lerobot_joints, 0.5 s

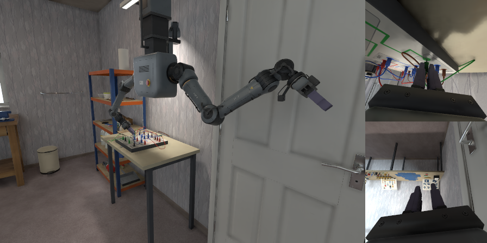R joints -8 45 78 91 -10 -85 18, 123 -933 1287, -6 -77 -63, 98 7 -18, 25. L joints -6 78 -106 64 65 36 69, 81 564 869, 48 -53 -70, 74 67 -1, 11. Torso joints 577. Base. Camera -686 -1102 1355, 63 75 -20, 77 -64 2
{"right_j1.pos": -8.4, "right_j2.pos": 45.1, "right_j3.pos": 78.2, "right_j4.pos": 91.0, "right_j5.pos": -10.0, "right_j6.pos": -85.0, "right_j7.pos": 17.6, "right_grip.pos": 27, "left_j1.pos": -6.1, "left_j2.pos": 77.8, "left_j3.pos": -106.0, "left_j4.pos": 64.2, "left_j5.pos": 65.2, "left_j6.pos": 36.2, "left_j7.pos": 69.3, "left_grip.pos": 12, "t1.pos": 577.4, "forward.pos": 0.0, "left.pos": 0.0, "turn_left.pos": 0.0}

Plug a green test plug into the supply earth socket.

{"right_j1.pos": -8.3, "right_j2.pos": 45.4, "right_j3.pos": 78.2, "right_j4.pos": 90.7, "right_j5.pos": -10.0, "right_j6.pos": -85.0, "right_j7.pos": 17.6, "right_grip.pos": 27, "left_j1.pos": -5.2, "left_j2.pos": 76.7, "left_j3.pos": -106.1, "left_j4.pos": 63.7, "left_j5.pos": 62.2, "left_j6.pos": 35.5, "left_j7.pos": 67.9, "left_grip.pos": 0, "t1.pos": 576.9, "forward.pos": 0.0, "left.pos": -0.1, "turn_left.pos": 0.0}
